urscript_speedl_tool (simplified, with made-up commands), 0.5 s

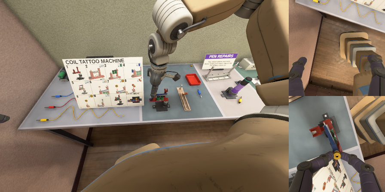R 52 377 297, 0 100 0, -35 0 -94, 9, tips 0 -13 145, 0 13 146. L -376 191 53, 0 100 0, 92 0 38, 126, tips 0 75 146, 0 -74 147. Base. Camera 1357, 0 81 59, 100 0 0

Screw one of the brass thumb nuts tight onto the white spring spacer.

right: speedl(in_tool([-0.001, 0.001, -0.001, 0.00, 0.00, 0.83]), a=5)
right: rq_move(255)
right: set_thumb([0.000, 0.000, 0.000])
right: set_index([0.000, 0.000, 0.000])
left: speedl(in_tool([0.000, -0.001, 0.000, 0.00, 0.00, 0.00]), a=5)
left: rq_move(0)
left: set_thumb([0.000, 0.000, 0.000])
left: set_index([0.000, 0.000, 0.000])
set_base([0.000, 0.000, 0.000])
